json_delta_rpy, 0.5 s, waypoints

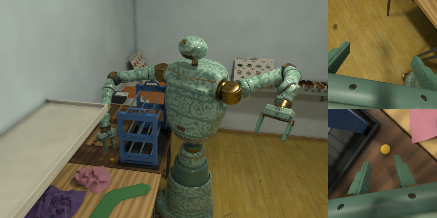R 464 -300 80, 1 24 -97, 99 -11 -1, 42. L 243 527 442, 63 0 -78, -18 -97 -15, 110. Base. Camera 1210 755 1004, -68 -57 -46, -65 76 2

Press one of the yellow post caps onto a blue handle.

{"right": {"position": {"x": 7.6, "y": 5.2, "z": -20.4}, "rotation": {"roll": 0.0, "pitch": -0.6, "yaw": 0.0}}, "left": {"position": {"x": -0.3, "y": 0.0, "z": 0.1}}, "base": {"forward": 0.2, "left": 0.1, "turn_left": 0.0}}
